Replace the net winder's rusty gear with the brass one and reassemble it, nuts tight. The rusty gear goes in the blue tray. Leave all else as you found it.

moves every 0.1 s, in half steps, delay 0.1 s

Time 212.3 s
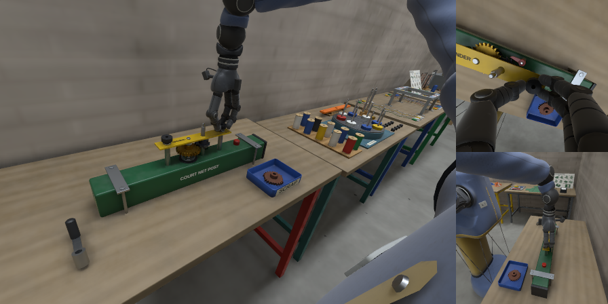C530 R504573417500600500563500577021t500478676i515522678m485521677e609455413

R498496499500602500500m500490496e502518510
R498496499502600501500
R498494499502600501500
R500496500500602500500m500490497e503516508
R500496500500600500500
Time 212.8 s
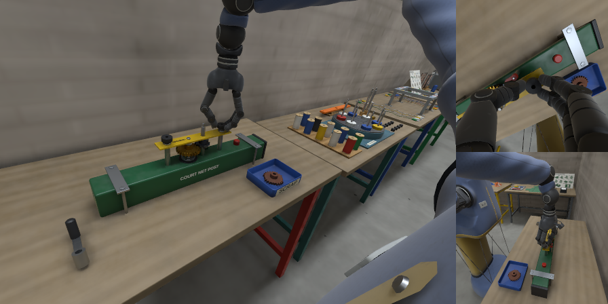C530 R504573418500600500600500496021t500478676i515521678m485521677e610459416

R501494498500600500500
R501496498500600500500e507518509
R503496499500602500500
R503496499500602500500
R503496499500600500500e503518508
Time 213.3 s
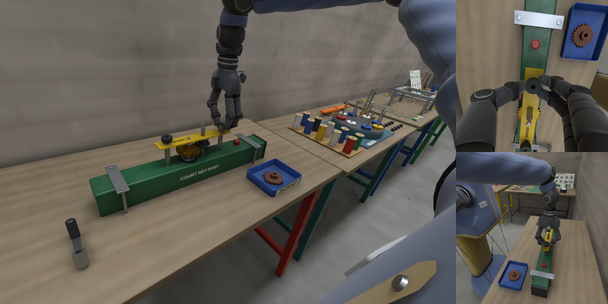C530 R504573418500600500558500418021t500478676i515521677m485521677e610462418

R503496499500600500500
R502496496500600500500e504512506
R502496496500600500500
R502496496500596500500
R502496496500594500500e502504501
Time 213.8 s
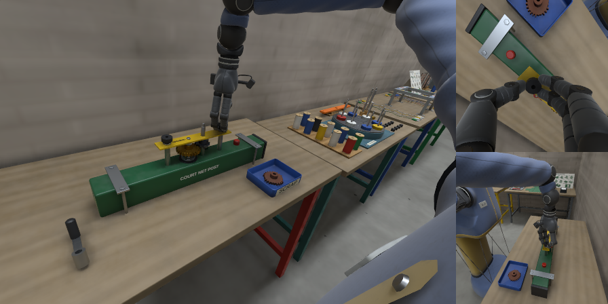C530 R505573418500600500471500404021t500478676i515521677m485521677e611466419

R502494494500594500500e500480489
R502494494501592498500e499482491
R502496494500592500500
R502496496502594501500e504514506
R500496494500596500500
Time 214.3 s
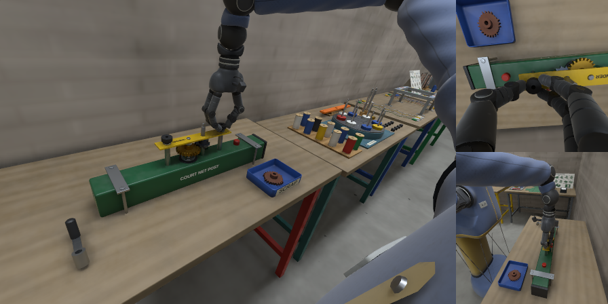C530 R505573418500600500409500458021t500478676i515521677m485521677e612465419

R500496494500596500500e500514506
R500496496500596500500
R498494495500596500500e498488495
R498496495500594500500e498480490
R498494495500592500500
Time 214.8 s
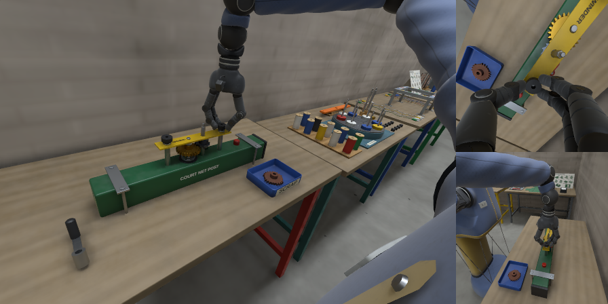C530 R505573418501600500410501543021t500478676i515521678m485521677e612466419

R500494496500594500500e502510505
R498496495500590500500t500511496i500491497m500492497
R498496495502562501500t500504499i500497499m500497499e503532514
Rt500499500i500501500m500501500e507550520
R501496498500472500500t500498500i500502500m500502500
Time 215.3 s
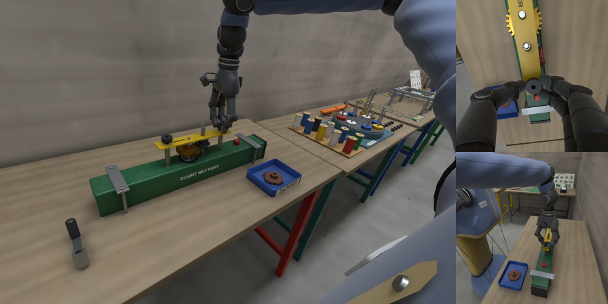C530 R505573417500600501458500591022t500478676i515522678m485522678e611467420

R501496498498428499500t500497500i500503500m500503500
R501496498500406500500t500496500i500504500m500504500
R501496498500404500500t500495500i500504500m500505500e503494497
R502498501501404498500
R500496500501402498500e500488496
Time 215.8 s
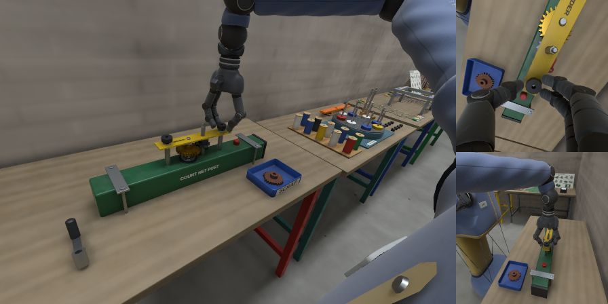C530 R505573418500600500407500537034t500471676i515528678m485528678e612470421

R500498500500402500500
R498496499500404500500
R498498499500404500500e499492497
R498498499500404500500
R499496497500404500500
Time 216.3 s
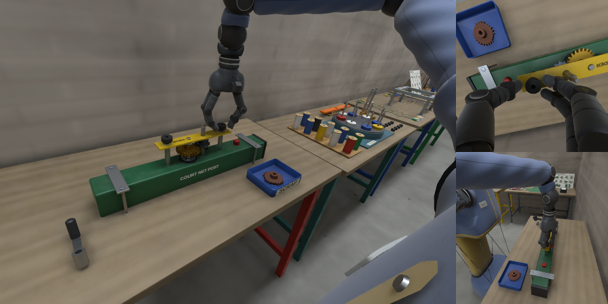C530 R505573418500600500409500459036t500470676i515528678m485528678e612468420

R499496497501402498500e498490495
R498496499503402499500
R497496497502404501500e500488494
R497498497500404500500
R497496497500402500500
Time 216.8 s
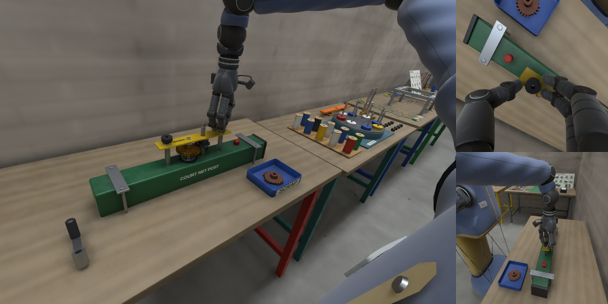C530 R505573418500600500474500403036t500470676i515528678m485528678e611464418

R497498497500400500500e498490495
R499498497500400500500
R498496495500400500500
R500496496500400500500e498490495
R500496496500398500500
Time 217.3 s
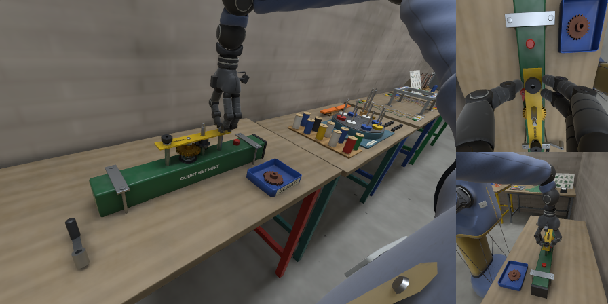C530 R504573418500600500560500420036t500470676i515528678m485528678e610461417

R498496495502398501500e497486492
R498498495502400501500
R500498496501400498500e497486492
R500498496501398498500
R500496496500398500500e499486493
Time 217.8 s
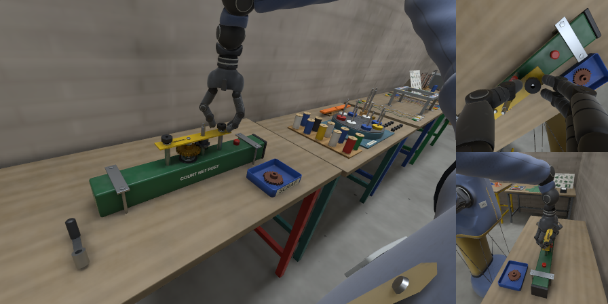C530 R504573418501600500600499500036t500470676i515528678m485528678e609457415

R502496496500400500500
R502496496500398500500
R502498496500398500500t500501500i500499500m500499500e499488491
R502498496500398500500t500504500i500495500m500496500
R502496496500398500500
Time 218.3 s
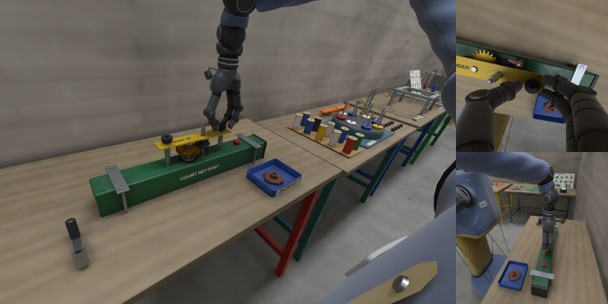C530 R505573418501600500560500580035t500471676i515528678m485528678e608452412

R500496496500420500500t500504500i500495500m500496500e498490495
R502498496500460500500t500504500i500496500m500496500
R500498496t500500501i500500501m500501500
Rt500505498i500496499m500497499
Rt500509496i500493497m500494498
Rt500507498i500494498m500495499
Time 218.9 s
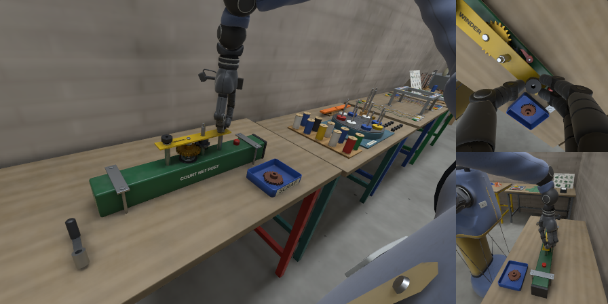C530 R505573417500600500518500598024t500477676i515523678m485523677e608450410

R501496498t500506498i500494498m500496499
Rt500508498i500493498m500495499
Rt500510497i500492498m500494499
R501496498t500512496i500490497m500493498
Rt500511496i500491497m500494498
Rt500512496i500490497m500493498
R501496498500506500500t500515494i500488496m500491497
R501496498500540500500t500517494i500487496m500490497
R499498497500578500500t500516494e501516509
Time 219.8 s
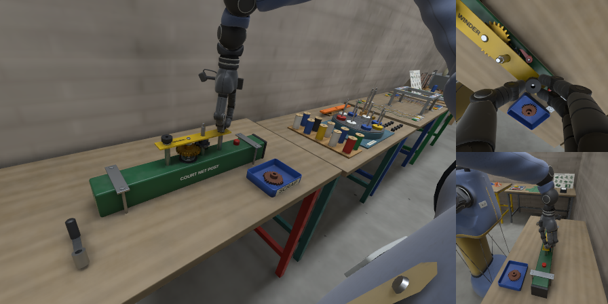C530 R505573417500600500523500597021t500477676i515521678m485520677e608450411

R499498497500598500500i500488496
R498496499501602498500t500514494i500489496m500492497
R498496499500602500500t500514495e504520512
R498496499502602501500
R500496500502602501500i500490497
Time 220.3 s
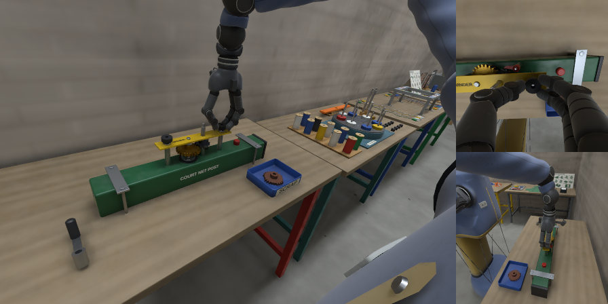C530 R504573417500600500589500545021t500477676i515521678m485520677e609454413

R500498500500602500500e502518510
R500496500500602500500
R500496500500602500500
R500498500500600500500e502520510
R502496501500600500500t500513496m500493498
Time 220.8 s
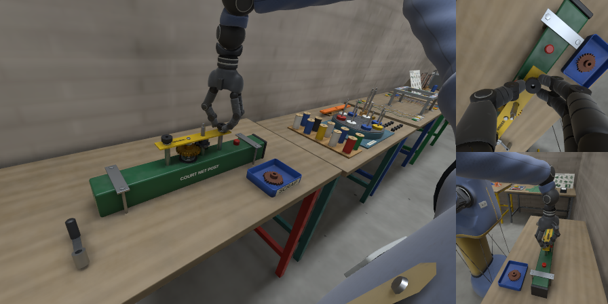C530 R504573418500600500590500456021t500478676i515521678m485520677e610458415

R502496501500602500500e505516509
R502498501500600500500i500491497
R502498501500600500500t500511496m500493498
R503498499500602500500t500510496i500492497m500494498e503516508
R503498499501602498500t500508497i500492498
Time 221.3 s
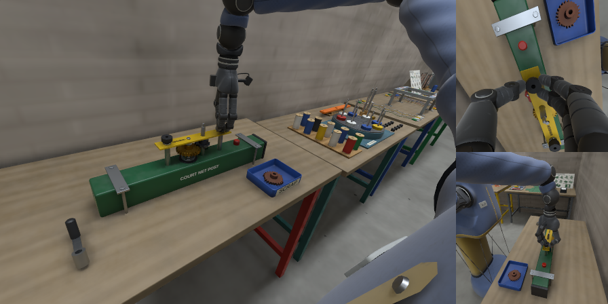C530 R504573418500600500520500402021t500478676i515521678m485521677e611463418

R503496499501600498500i500493498m500495498
R503498497500600500500e506518507
R503498497502600501500m500494498
R503496497502600501500i500491497m500493498e504514506
R502498496500600500500t500510497i500490497m500492498
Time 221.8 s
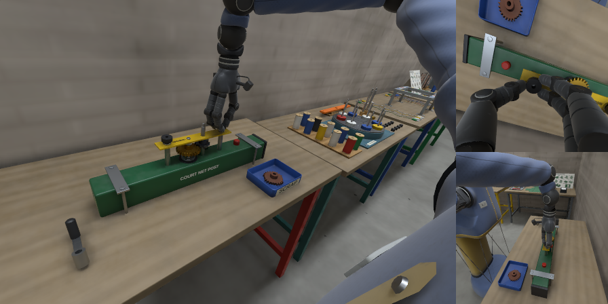C530 R505573419500600500434501425021t500478676i515522678m485522677e611466419

R502498496500598500500t500510496e502502501
R502498496500594500500e499482491
R502496496500594500500t500509497e500488494
R500496496500594500500
R500498496500596500500e502514505
